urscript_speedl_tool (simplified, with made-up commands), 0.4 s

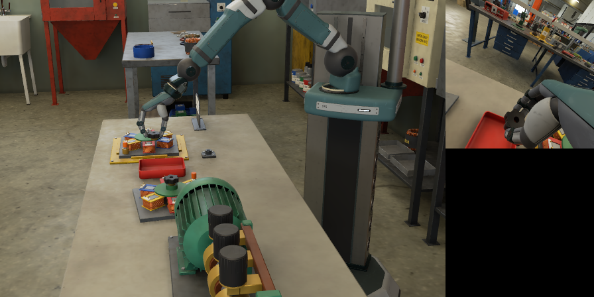R -229 546 1697, -2 97 -25, -100 0 7, 31, tips 15 23 124, 22 69 125, 4 69 125. Base. Camera 681, 0 33 94, 100 1 0

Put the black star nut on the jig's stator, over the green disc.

speedl(in_tool([-0.269, 0.105, -0.073, -0.12, -0.02, 0.42]), a=5)
rq_move(212)
set_thumb([0.000, 0.000, 0.000])
set_index([0.000, 0.000, 0.000])
set_middle([0.000, 0.000, 0.000])
set_base([0.000, 0.000, 0.000])
